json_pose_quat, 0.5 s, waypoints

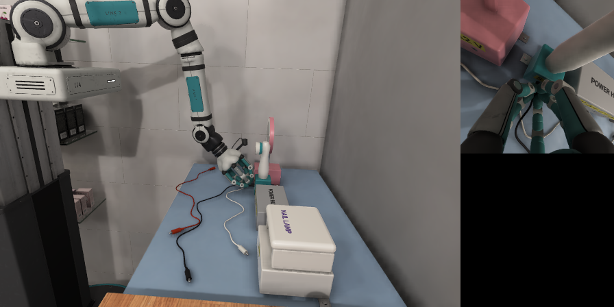R 640 185 45, 69 -7 -72, -31 -93 -21, 8, tips 0 -12 145, 10 -4 144, 5 8 145, -8 13 147, -14 -4 147. Base. Camera 610 -741 467, -4 95 -32, 100 6 4
{"arm": {"position": [0.640, 0.185, 0.045], "rotation": [0.039, -0.908, 0.185, -0.374], "gripper": 0.008, "thumb": [0.000, -0.012, 0.145], "index": [0.010, -0.004, 0.144], "middle": [0.005, 0.008, 0.145], "ring": [-0.008, 0.013, 0.147], "little": [-0.014, -0.004, 0.147]}, "base": [0.000, 0.000, 0.000]}

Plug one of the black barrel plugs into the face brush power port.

{"arm": {"position": [0.638, 0.185, 0.045], "rotation": [0.043, -0.902, 0.185, -0.388], "gripper": 0.000, "thumb": [0.000, -0.011, 0.144], "index": [0.009, -0.003, 0.144], "middle": [0.005, 0.007, 0.145], "ring": [-0.005, 0.007, 0.144], "little": [-0.008, -0.002, 0.144]}}
